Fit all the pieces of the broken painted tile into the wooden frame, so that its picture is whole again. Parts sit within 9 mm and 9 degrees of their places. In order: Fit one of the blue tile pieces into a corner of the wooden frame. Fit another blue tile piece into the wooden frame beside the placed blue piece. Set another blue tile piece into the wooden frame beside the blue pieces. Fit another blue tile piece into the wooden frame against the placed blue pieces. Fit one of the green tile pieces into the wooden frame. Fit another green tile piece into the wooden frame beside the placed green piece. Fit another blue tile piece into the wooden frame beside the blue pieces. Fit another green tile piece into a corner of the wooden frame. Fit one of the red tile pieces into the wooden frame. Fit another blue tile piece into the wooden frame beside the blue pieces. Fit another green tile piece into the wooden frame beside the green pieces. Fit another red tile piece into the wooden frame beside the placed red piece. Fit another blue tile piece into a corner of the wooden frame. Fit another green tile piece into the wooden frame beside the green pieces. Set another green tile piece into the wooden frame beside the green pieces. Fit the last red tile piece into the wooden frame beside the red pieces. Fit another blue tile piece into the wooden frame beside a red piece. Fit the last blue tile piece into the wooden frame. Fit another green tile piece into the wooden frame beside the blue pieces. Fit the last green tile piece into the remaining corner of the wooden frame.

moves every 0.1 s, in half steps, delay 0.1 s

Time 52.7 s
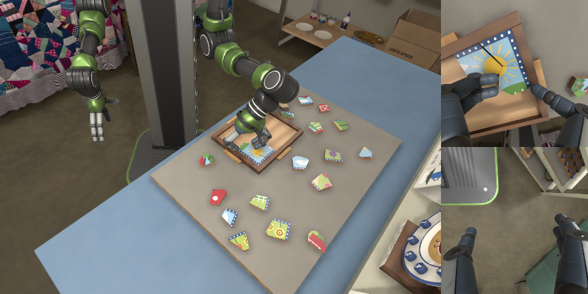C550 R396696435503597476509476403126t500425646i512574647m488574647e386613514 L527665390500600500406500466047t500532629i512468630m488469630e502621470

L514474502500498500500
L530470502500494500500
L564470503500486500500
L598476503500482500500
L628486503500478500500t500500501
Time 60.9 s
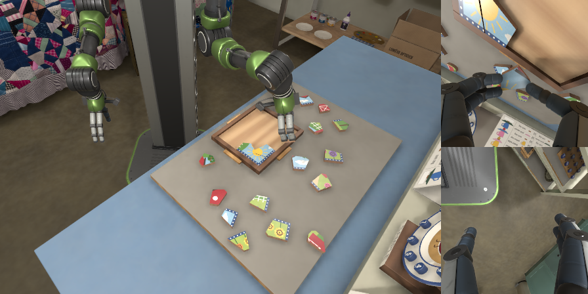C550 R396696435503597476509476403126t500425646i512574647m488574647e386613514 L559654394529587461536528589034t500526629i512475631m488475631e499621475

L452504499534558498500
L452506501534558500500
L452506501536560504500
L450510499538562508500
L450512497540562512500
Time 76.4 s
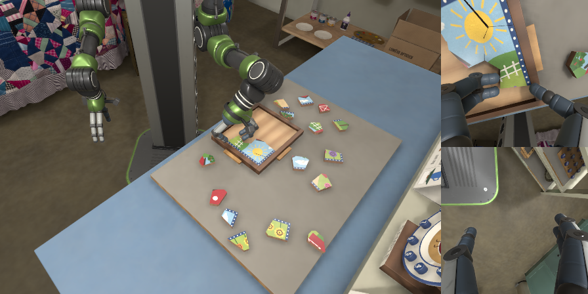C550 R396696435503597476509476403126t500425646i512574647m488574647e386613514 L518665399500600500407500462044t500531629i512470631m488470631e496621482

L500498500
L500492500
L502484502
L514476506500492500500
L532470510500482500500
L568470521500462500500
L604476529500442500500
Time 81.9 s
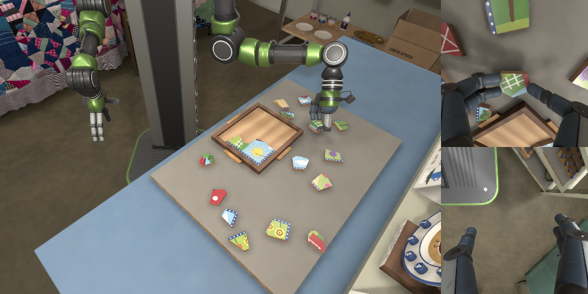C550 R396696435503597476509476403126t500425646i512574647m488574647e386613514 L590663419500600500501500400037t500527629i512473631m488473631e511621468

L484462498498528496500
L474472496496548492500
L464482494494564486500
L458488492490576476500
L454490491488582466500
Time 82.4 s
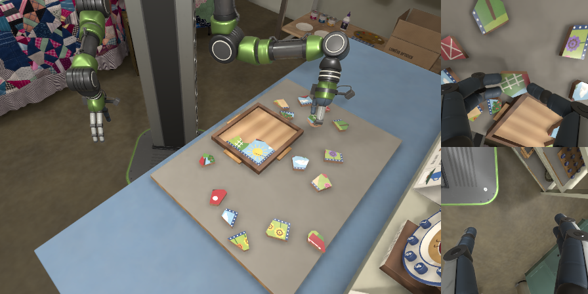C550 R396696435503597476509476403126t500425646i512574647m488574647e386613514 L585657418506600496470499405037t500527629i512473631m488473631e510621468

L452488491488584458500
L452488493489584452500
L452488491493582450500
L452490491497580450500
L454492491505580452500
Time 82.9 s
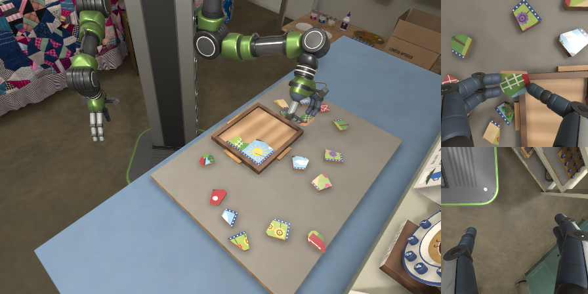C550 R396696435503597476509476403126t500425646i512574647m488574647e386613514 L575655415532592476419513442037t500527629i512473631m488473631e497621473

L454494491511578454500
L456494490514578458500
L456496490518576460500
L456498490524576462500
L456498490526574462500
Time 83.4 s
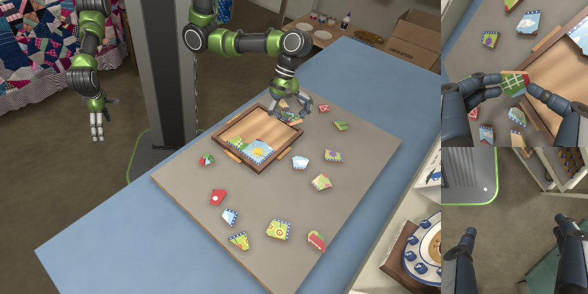C550 R396696435503597476509476403126t500425646i512574647m488574647e386613514 L565654413543581461411547500037t500527629i512473631m488473631e487620480

L456498490528574464500
L458498490528574466500
L458498490530574466500
L458498488530574466500
L462500482530574466500
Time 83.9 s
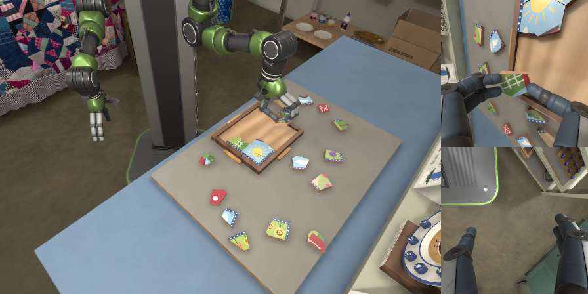C550 R396696435503597476509476403126t500425646i512574647m488574647e386613514 L556653410540579454445561557037t500527629i512473631m488473631e486619487

L468500476530574466500
L466500478532576466500
L462500482532576468500
L458502486534578470500
L456502488534578472500
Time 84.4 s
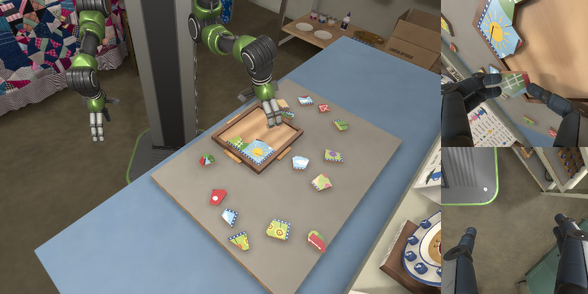C550 R396696435503597476509476403126t500425646i512574647m488574647e386613514 L547653405533581452505549587037t500527629i512473631m488473631e490618492

L452504495536580474500
L450504501538580476500
L452506501542580484500
L458510498546576493500
L466514492550570503500
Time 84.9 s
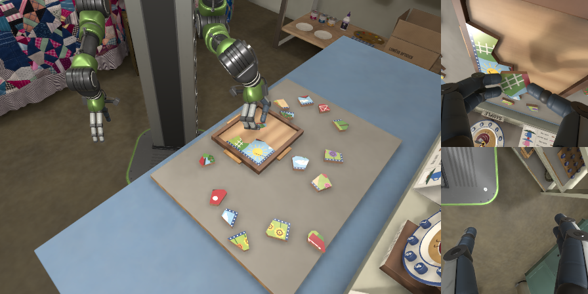C550 R396696435503597476509476403126t500425646i512574647m488574647e386613514 L535655405518592464568514571037t500527629i512473631m488473631e496618495

L472518488554564509500
L478518488552556513500
L480518490546546513500
L486514494532532510500
L490512498520520508500
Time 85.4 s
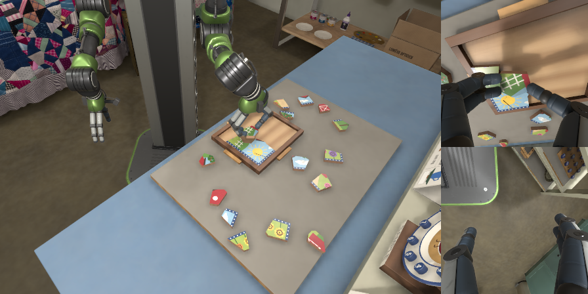C550 R396696435503597476509476403126t500425646i512574647m488574647e386613514 L530659403503600494591500542037t500527629i512473631m488473631e499620484

hold
hold
hold
hold
L502502500
L502506500500498500500
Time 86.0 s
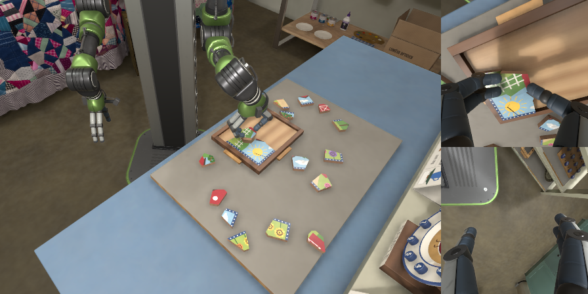C550 R396696435503597476509476403126t500425646i512574647m488574647e386613514 L529660403500600500593500536037t500527629i512473631m488473631e500621480

L502512502
L500514502
L500514502
L500512500
L500510500
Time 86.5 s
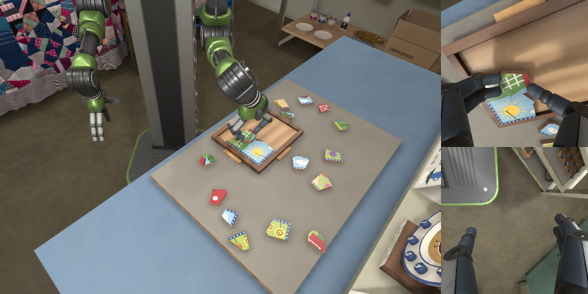C550 R396696435503597476509476403126t500425646i512574647m488574647e386613514 L529663403500600500593500537037t500527629i512473631m488473631e500621481

L500506498
L498504496
L498502494
L498500494
L500500494
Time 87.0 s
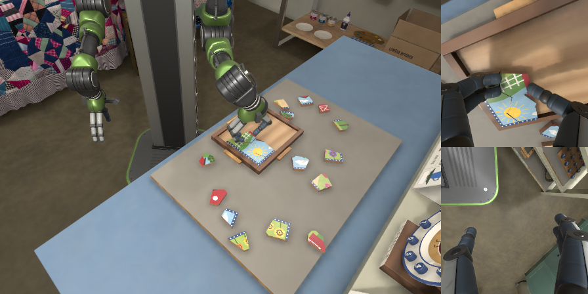C550 R396696435503597476509476403126t500425646i512574647m488574647e386613514 L529665402500600500593500537037t500527629i512473631m488473631e500621480

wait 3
Lt500492497i500507497m500507497
Lt500497499i500502499m500502499
Lt500501500i500499500m500499500
Lt500502500i500498500m500498500
Lt500504500i500496500m500496500
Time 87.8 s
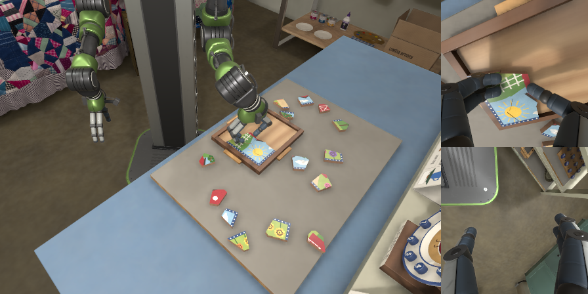C550 R396696435503597476509476403126t500425646i512574647m488574647e386613514 L529665401500600500593500537037t500527629i512473631m488473631e500621479

Lt500504500m500496500
hold
hold
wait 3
L500492502
L502484504
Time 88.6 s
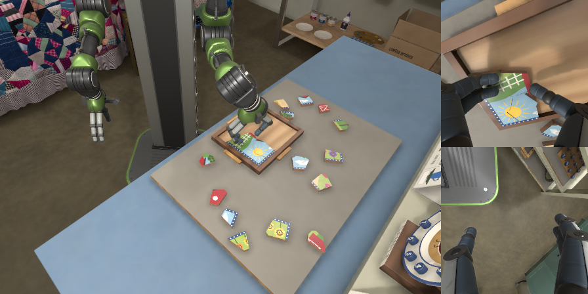C550 R396696435503597476509476403126t500425646i512574647m488574647e386613514 L529665401500600500593500537046t500532629i512469631m488469631e500621479

L510474512
L526470524500502500500
L553472551500504500500
L583476577500506498500
L609486601
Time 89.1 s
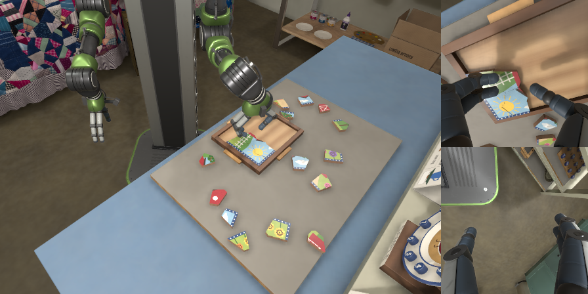C550 R396696435503597476509476403126t500425646i512574647m488574647e386613514 L534660405500600500593501536046t500532629i512469631m488469631e499621482

L623492615500504498500
L631498621500506500500
L633500623500506498500
L633502623502510498500
L629504619502512496500
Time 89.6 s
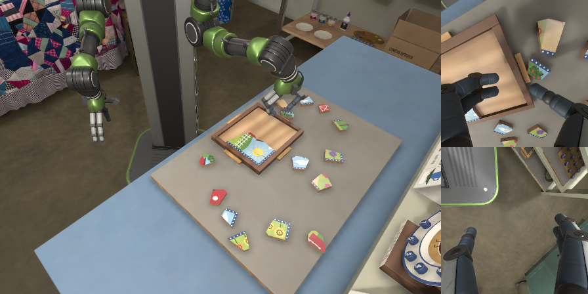C550 R396696435503597476509476403126t500425646i512574647m488574647e386613514 L564658433499600499595502531046t500532629i512469631m488469631e486619484

L617508607502514496500
L597510591500514496500
L567508563500512498500
L538506536
L516504514502504498500
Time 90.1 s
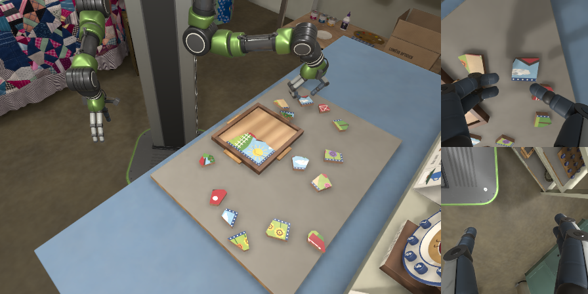C550 R396696435503597476509476403126t500425646i512574647m488574647e386613514 L585659452499600499597501522046t500532629i512469631m488469631e488620476

hold
L502500502
hold
hold
L500512500
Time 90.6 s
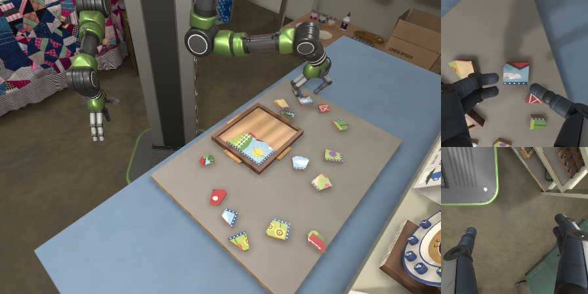C550 R396696435503597476509476403126t500425646i512574647m488574647e386613514 L587660454500600500598500521046t500532629i512469631m488469631e489620475

L500524500
L498532502
L498532502
L500526502
L500520500
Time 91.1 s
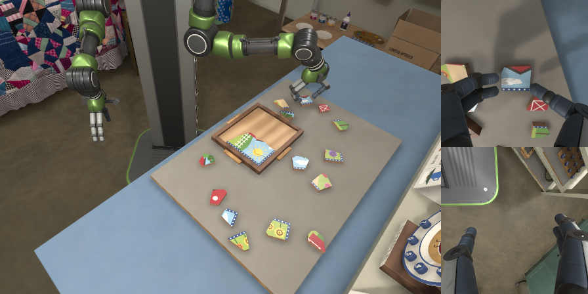C550 R396696435503597476509476403126t500425646i512574647m488574647e386613514 L587666454500600500598500521046t500532629i512469631m488469631e488620475

hold
hold
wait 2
Lt500496501i500505500m500505500
hold
Lt500495501i500505500m500505500
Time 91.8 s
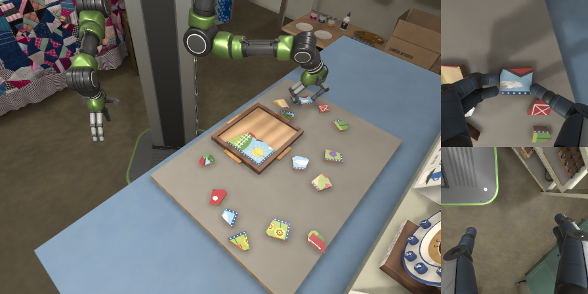C550 R396696435503597476509476403126t500425646i512574647m488574647e386613514 L587668454500600500598500521042t500530629i512471631m488471631e488620475

L500500502t500499500i500501500m500501500
Lt500496498i500503499m500502499
Lm500503498
Lt500495498i500505498m500505498
Lt500495498
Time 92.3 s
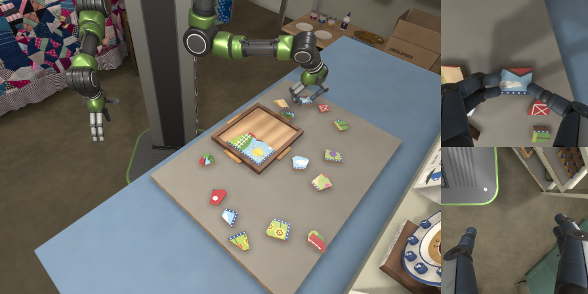C550 R396696435503597476509476403126t500425646i512574647m488574647e386613514 L587668454500600500598500521037t500527629i512473631m488473631e488620475

Lt500494498i500506498
Lm500506498
Lt500493497
hold
L500500500t500492497i500507498m500507498
L500498500
L500492500t500490496i500508497m500508497
L500486500
L500474500i500509497m500509497
L498464500
L500462500
L498470502
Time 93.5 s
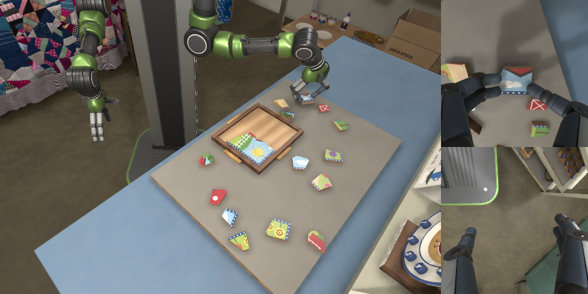C550 R396696435503597476509476403126t500425646i512574647m488574647e386613514 L587664454500600500598500521037t500527629i512473631m488473631e488620475

L500482502t500489495
L500494502
L500500500
L500502500
hold
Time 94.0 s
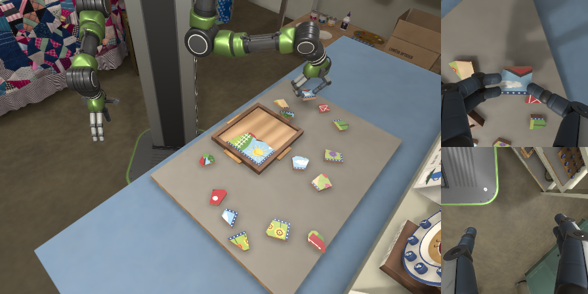C550 R396696435503597476509476403126t500425646i512574647m488574647e386613514 L587660454500600500598500521037t500527629i512473631m488473631e489620475

hold
hold
R500498500 L500500500
R500492500e500492500 Le498492500
R500484500e500484500 Le496484500
R500474500e500474500 Le494472502
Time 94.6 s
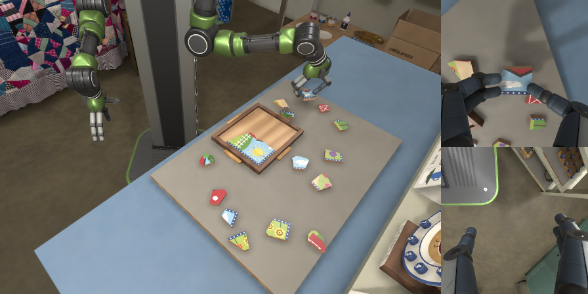C550 R396695435503597476509476403126t500425646i512574647m488574647e386612514 L587660454500600500598500521037t500527629i512473631m488473631e489620475

R500468502e500466500 L498502502e494466502
R498462502e500460500 Le494458502
R498458502e500456500 Le494454502
R498454500e500454500 Le496452502
R500454500e500454500 Le496452502
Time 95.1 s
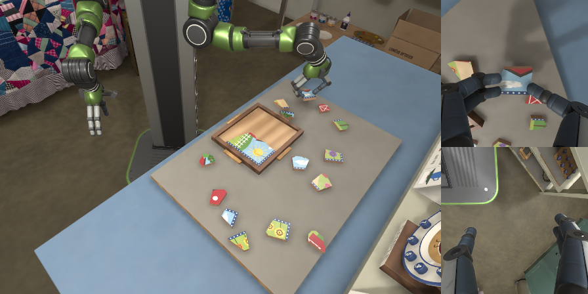C550 R396686435503597476509476403126t500425646i512574647m488574647e386605514 L587660454500600500598500521037t500527629i512473631m488473631e488612475

R500456500e500456500 Le498456500
R500460500e500460500 Le498460500
R500466500e500466500 L500498500e500466500
R500472500e500472500 Le500472500
R500482500e500482500 L500496500
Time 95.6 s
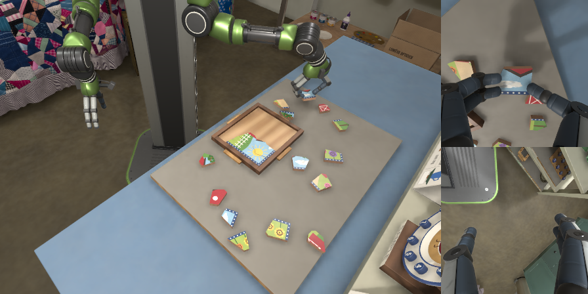C550 R396677435503597476509476403126t500425646i512574647m488574647e386595514 L587660454500600500598500521037t500527629i512473631m488473631e487603475

hold
hold
hold
L494496494500498500500
L488494484500494500500
L472490458500488500500
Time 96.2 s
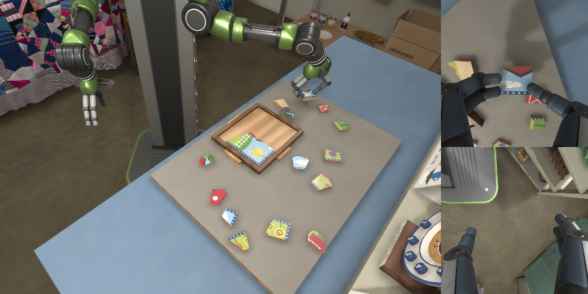C550 R396676435503597476509476403126t500425646i512574647m488574647e386593514 L587660454500600500598500521037t500527629i512473631m488473631e487600475

L455488429500480500500
L435488399500474500500
L421490379500468500500
L413494367498466500500
L412498363498466500500
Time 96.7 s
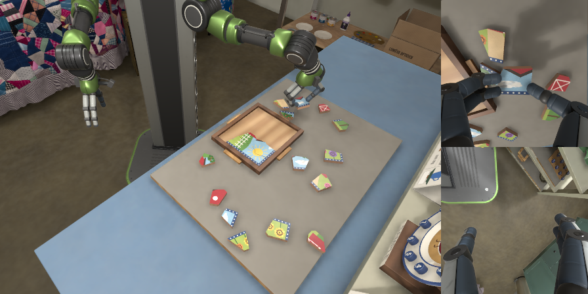C550 R396676435503597476509476403126t500425646i512574647m488574647e386593514 L576658437500600501593500536037t500527629i512473631m488473631e489600480

L412502363500466502500
L413504365500466502500
L423506379500468502500
L435508399498472502500
L455508433498480502500
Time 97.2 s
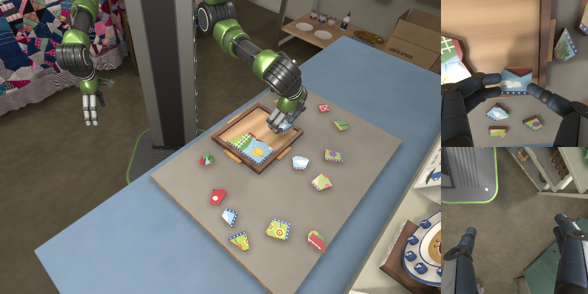C550 R396676435503597476509476403126t500425646i512574647m488574647e386593514 L555659405501600501579498561037t500527629i512473631m488473631e502601469

L474508462498488502500
L488504486
hold
L500498502500500502500
L500498502
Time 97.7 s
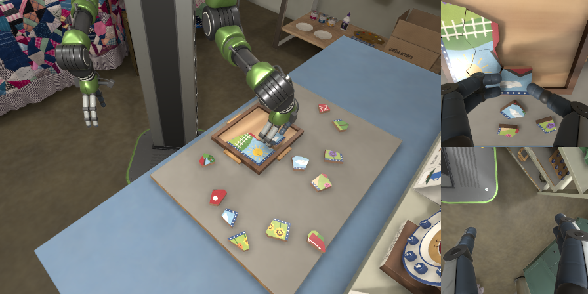C550 R396676435503597476509476403126t500425646i512574647m488574647e386593514 L551660397501600500574499567037t500527629i512473631m488473631e504601465

hold
hold
L500502500500498500500
L502506500500496500500
L502510500
L500514502
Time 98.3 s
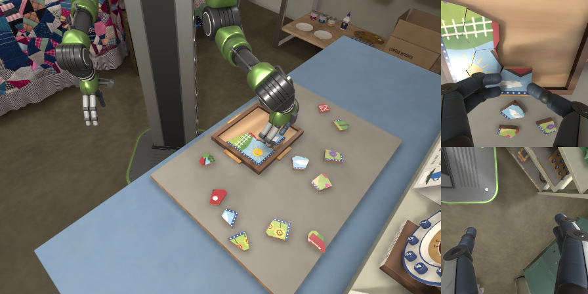C550 R396676435503597476509476403126t500425646i512574647m488574647e386593514 L551661397500600500573500568037t500527629i512473631m488473631e504601464

L500514502
L500512502
L500508500
L498506498
hold
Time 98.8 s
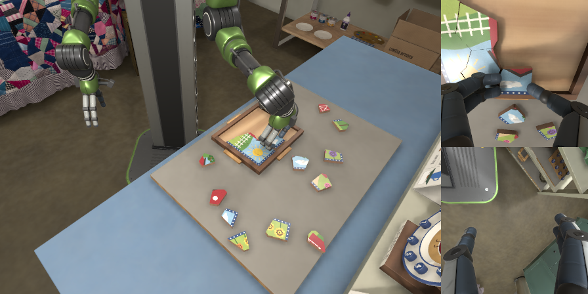C550 R396676435503597476509476403126t500425646i512574647m488574647e386593514 L551664397500600500573500568037t500527629i512473631m488473631e504601464

L498502496
L498500494
L498500494
hold
hold
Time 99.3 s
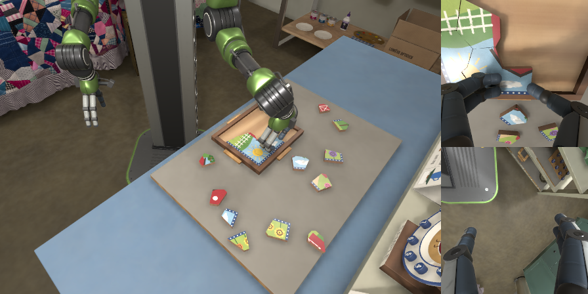C550 R396676435503597476509476403126t500425646i512574647m488574647e386593514 L551665396500600500573500568037t500527629i512473631m488473631e505601463

hold
Lt500494498i500505499m500505499
Lt500501500i500501500m500501500
Lt500502500i500498500m500498500
Lt500503500i500497500m500497500
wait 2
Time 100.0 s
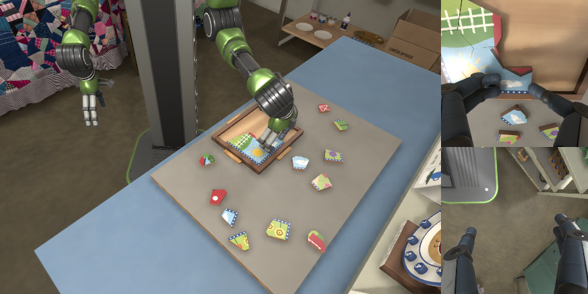C550 R396676435503597476509476403126t500425646i512574647m488574647e386593514 L551665396500600500573500568042t500530629i512471631m488471631e505601463

hold
Li500499500
L500496500
L500490500i500499500
L508480498500496500500
L522470496500488500500
L554468491500472500500
L594472483500454500500
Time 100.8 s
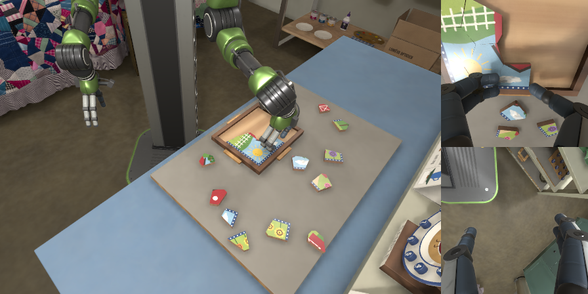C550 R396676435503597476509476403126t500425646i512574647m488574647e386593514 L553661395500600500570500571043t500530629i512470631m488470631e506601460

L634482475500438500500i500501500
L662492470500428500500
L664502472500430500500
L646506476500438498500
L608506483500454498500
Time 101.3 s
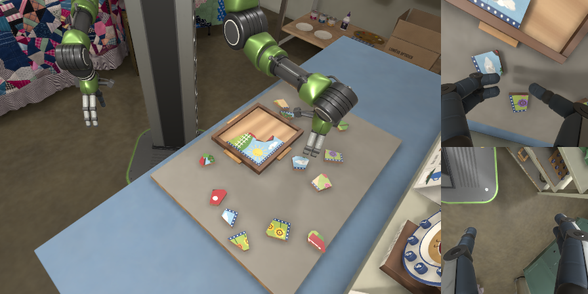C550 R396676435503597476509476403126t500425646i512574647m488574647e386593514 L581659389499600500533500595043t500530629i512471631m488470631e524594441

L566504491500472498500
L530502498500486498500
hold
hold
R498500502 L500498502
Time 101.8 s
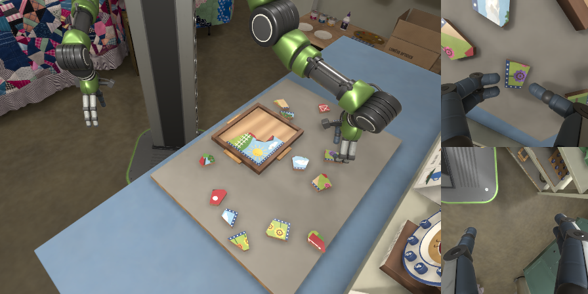C550 R396676435503597476509476403126t500425646i512574647m488574647e386593514 L597660387500600500510500599043t500530629i512471631m488470631e538584431

hold
hold
L498510502t500499500i500501500m500501500
L498522502t500495499i500504499m500504499
L498530500t500499499i500502499m500502499
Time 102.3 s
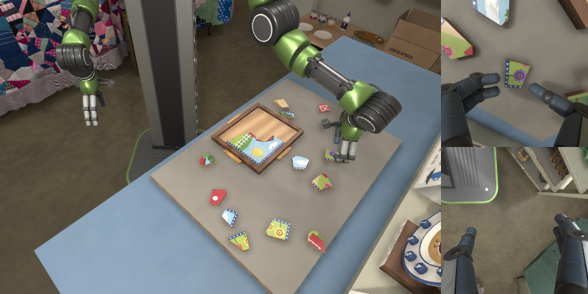C550 R396676435503597476509476403126t500425646i512574647m488574647e386593514 L597661387500600500510500599042t500530629i512471631m488471631e538584431

L498530500t500495498i500505498m500505498
L498526500t500500501i500501500m500501500
L498518502i500500501m500500501
hold
L498502502
